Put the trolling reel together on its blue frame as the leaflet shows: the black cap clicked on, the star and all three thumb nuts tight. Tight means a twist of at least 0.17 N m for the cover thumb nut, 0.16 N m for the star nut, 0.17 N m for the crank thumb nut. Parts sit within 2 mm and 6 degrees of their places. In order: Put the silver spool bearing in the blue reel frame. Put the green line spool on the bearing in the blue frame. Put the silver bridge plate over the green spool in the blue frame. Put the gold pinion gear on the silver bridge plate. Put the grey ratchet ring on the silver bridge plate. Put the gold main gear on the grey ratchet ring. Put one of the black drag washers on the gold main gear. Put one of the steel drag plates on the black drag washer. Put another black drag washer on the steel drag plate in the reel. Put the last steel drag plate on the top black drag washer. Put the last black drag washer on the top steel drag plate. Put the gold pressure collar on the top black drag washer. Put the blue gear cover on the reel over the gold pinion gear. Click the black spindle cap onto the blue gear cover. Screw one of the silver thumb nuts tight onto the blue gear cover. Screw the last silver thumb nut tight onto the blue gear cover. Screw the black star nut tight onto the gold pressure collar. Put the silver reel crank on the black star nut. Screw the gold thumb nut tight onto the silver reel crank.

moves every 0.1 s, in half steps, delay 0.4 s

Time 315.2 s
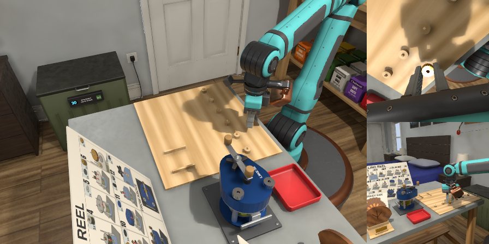C542 R544653418500600500524500597022

hold
R501470498500490500500
R499442493500480500500
R494408481500468500500
R490390465500462500500
R481382439500454500500
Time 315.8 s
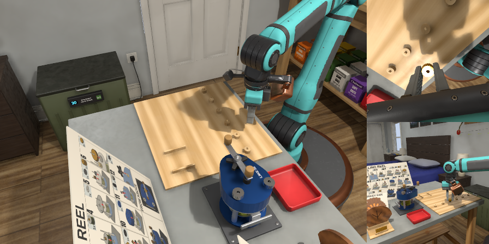C542 R544651418500600500524500597022

R474384415500450500500
R465398390500446500500
R458416372500444500500
R454436359500444500500
R452452351500444500500
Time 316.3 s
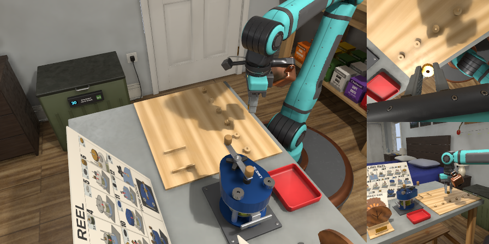C542 R542632412500600500501500600022

R452468346500444500500
R452478346498446499500
R456488355498448499500
R460496369498454499500
R466510395497464501500
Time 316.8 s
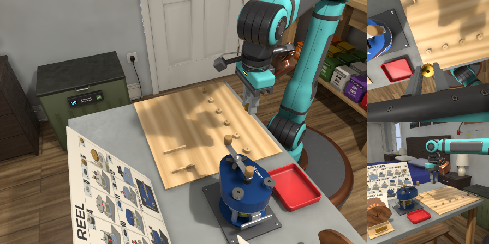C542 R534617386500600501464499593022

R473520419497474501500
R484518450
hold
hold
hold
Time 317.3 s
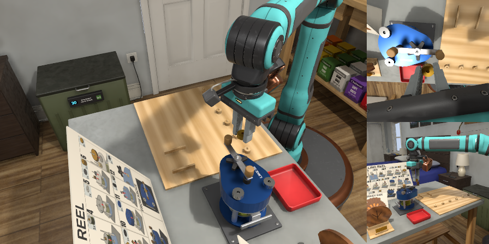C542 R525617360501600501436500577022

hold
hold
hold
hold
R502496505
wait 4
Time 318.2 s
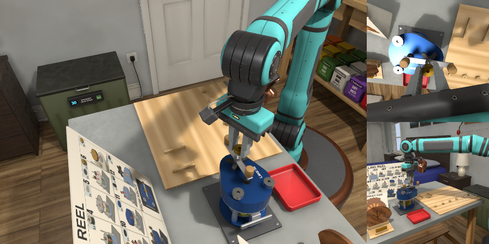C542 R524619355501600500433500574022

R501502503
R501508503502500501500
R501512503
R501516503
R501516503
R501516503
R501512503
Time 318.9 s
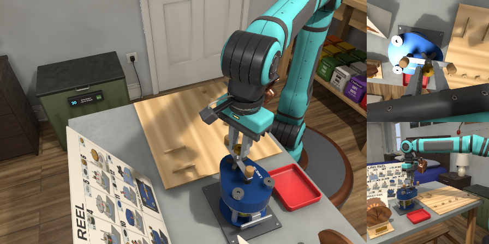C542 R524620355500600500433500574022

hold
R501500503
hold
hold
R501500503500544500500
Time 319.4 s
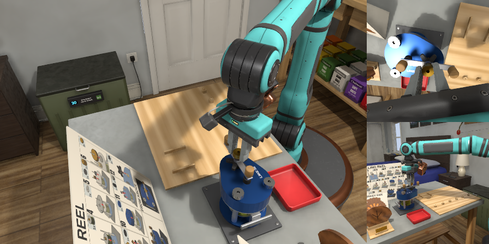C542 R524623355500600501433500574023

R501500503500588500500
R501500503500628500500
R501500503500644500500
R501500503500650500500
R501500503500650500500
R501500503500650500500
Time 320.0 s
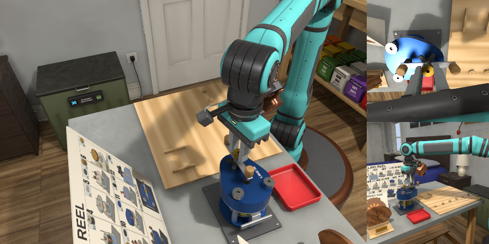C542 R524623355501600501463499593022

R501500503500650500500
R501500503500648500500
R502500501500648500500
R502500501500648500500
R502500501500648500500
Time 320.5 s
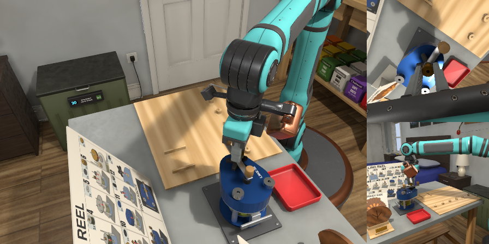C542 R524623355501600500559499580022

R502500501500648500500
R502500501500648500500
R502500501500648500500
R502500501500648500500
R502500501500648500500
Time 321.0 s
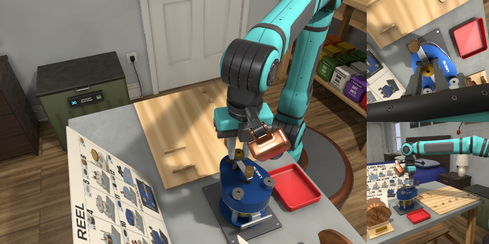C542 R524623355500600499600499493022

R500500500500648500500
R500500500500648500500
R499500502500648500500
R499500502500648500500
R499500502500648500500
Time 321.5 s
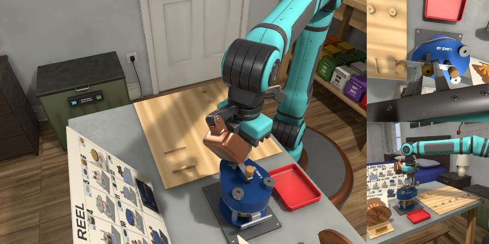C542 R524623355500600499547500412022

R499500502500648500500
R499500502500648500500
R501500503500648500500
R501500503500648500500
R501500503500648500500
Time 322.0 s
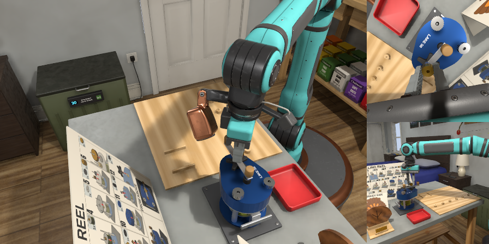C542 R524623355500600500451500413022

R501500503500648500500
R501500503500624500500
R501500503500580500500
R501500503500540500500
hold
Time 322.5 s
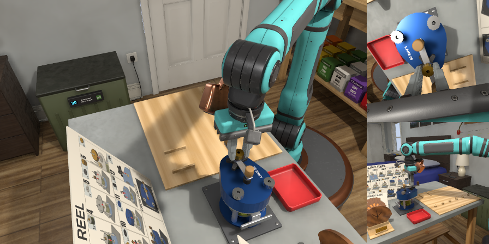C542 R524623355500600500400500495022

hold
hold
hold
R501500503500500500514
R501500503500500500509
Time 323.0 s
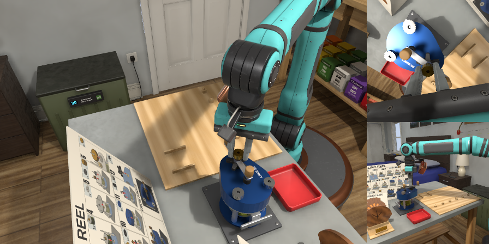C542 R524623355500600500405500530022

hold
hold
R501496503500476500500
R501496503500432500500
R501498503498392499500
R501498503498368499500
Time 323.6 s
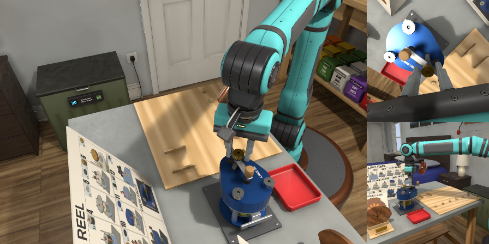C542 R524624355500600501405500531031

R503498504500358500500
R503496504500354500500
R502496501499354502500
R502496501498354499500
R501498503498354499500
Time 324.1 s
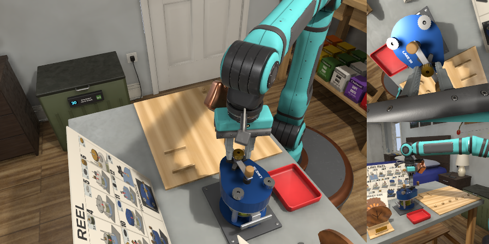C542 R524624355500600500403500476031

R501498503500352500500
R501498503499352502500
R501496503499352502500
R503496504498352499500
R503496504498354499500
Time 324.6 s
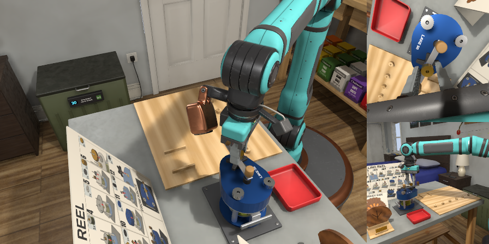C542 R524623355500600500468501405031

R501498503498354499500
R501498503500354500500
R501498503500352500500
R501498503500352500500
R501496503500352500500
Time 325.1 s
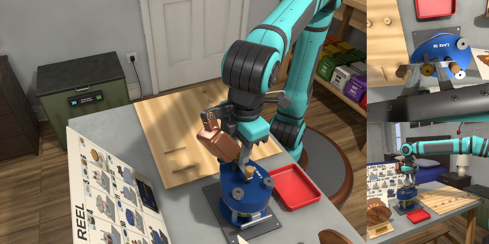C542 R524623355500600500563500423031

R501496503500352500500
R501496503500354500500
R501498503500354500500
R501498503501354498500
R501498503501352498500
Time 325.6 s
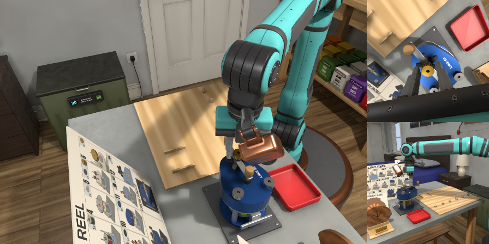C542 R524623355500600500599500512031

R501498503501352498500
R501496503500352500500
R503496504500354500500
R503496504500354500500
R504498502500358500500
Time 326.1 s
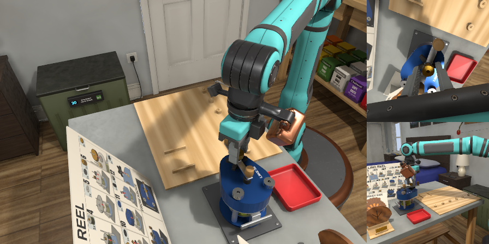C542 R524623355500600500543500590031

R502498501500392500500
R502498501500436500483
hold
hold
hold
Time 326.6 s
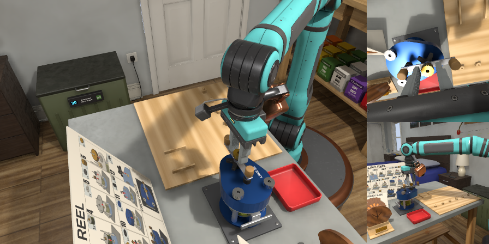C542 R524623355500600500448500585031

hold
R501496503500500500491
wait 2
R501498503500544500500
R501498503500590500500
R501498503500626500500
R501498503500640500500
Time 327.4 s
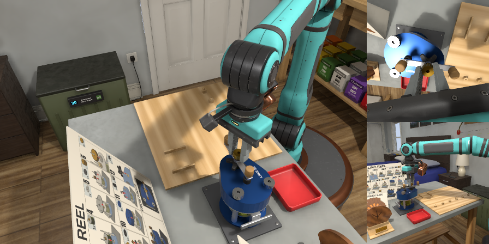C542 R524623355500600500433500574022

R501498503500646500500
R501498503500648500500
R501498503500648500500
R501498503500646500500
R501498503500646500500
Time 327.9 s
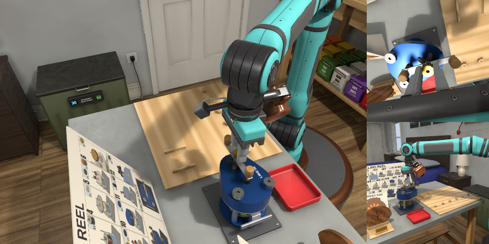C542 R524623355500600500492500600022

R502498501500646500500
R502498501500648500500
R502498501500648500500
R501498503500648500500
R501498503500648500500
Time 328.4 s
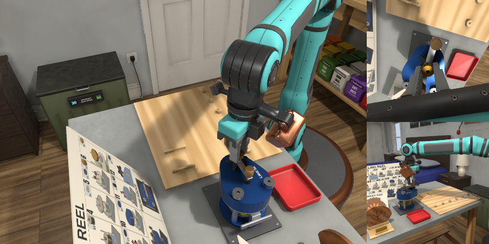C542 R524623355500600500580500560022

R501498503500646500500
R501498503500646500500
R501498503500646500500
R501498503500648500500
R501498503500648500500
